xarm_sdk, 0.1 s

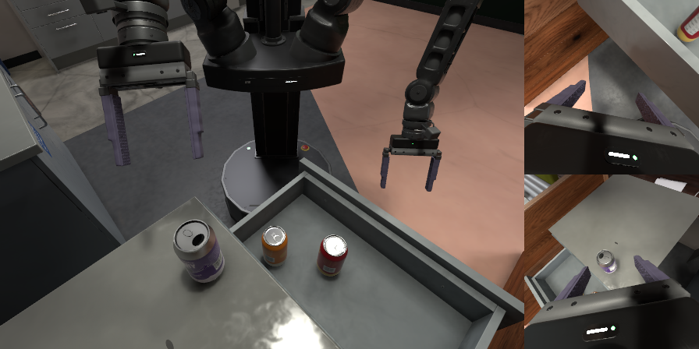R 694 -142 463, 65 8 -76, 13 -99 0, 96. L 444 392 89, 45 1 -89, -15 -98 -9, 110. Camera 967 33 729, -66 -7 -75, -5 100 -5
right.set_servo_cartesian([693.9, -142.0, 463.3, 179.9, -40.9, 7.5])
right.set_gripper_position(741)
left.set_servo_cartesian([443.8, 391.9, 89.4, -174.5, -26.4, -11.4])
left.set_gripper_position(850)

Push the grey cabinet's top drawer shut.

right.set_servo_cartesian([694.0, -142.0, 463.4, 179.9, -40.9, 7.5])
left.set_servo_cartesian([467.9, 382.9, 89.5, -177.5, -32.3, -5.2])
